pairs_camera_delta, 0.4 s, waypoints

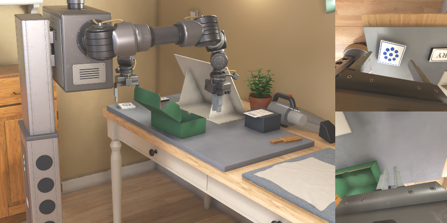R 206 -12 2020, -1 96 29, 62 24 -75, 15. L -211 -67 2471, -1 96 29, 93 -9 35, 99. Base. Camera 733, 1 -96 -29

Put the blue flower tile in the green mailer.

R: position x=+0 y=+0 z=+0 | L: position x=-3 y=+30 z=+10 rotation rx=+0.5 ry=+0.0 rz=-0.1 | base forward=+0 left=+0 turn_left=+0.0
